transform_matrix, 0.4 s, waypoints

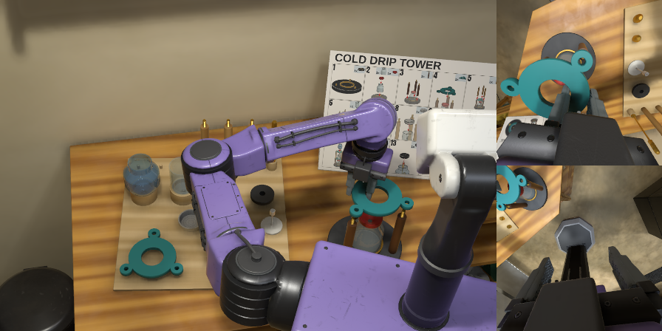R 342 -109 409, 0 0 -100, 0 -100 0, 94. L 514 130 192, 0 0 -100, 7 100 0, 31. Base. Camera -529 100 1377, 65 17 -74, 28 -96 2
right matrix: 1.000 -0.001 0.000 0.342 -0.001 -1.000 0.001 -0.109 0.000 -0.001 -1.000 0.409; gripper: 0.094
left matrix: -0.998 0.067 0.001 0.514 0.067 0.998 0.002 0.130 -0.001 0.002 -1.000 0.192; gripper: 0.031
base: 0.000 0.000 0.000

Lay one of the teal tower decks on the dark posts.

right matrix: 1.000 -0.001 0.001 0.342 -0.001 -1.000 0.000 -0.109 0.001 0.000 -1.000 0.409
left matrix: -0.997 0.076 0.001 0.512 0.076 0.997 0.002 0.132 -0.001 0.002 -1.000 0.171; gripper: 0.021
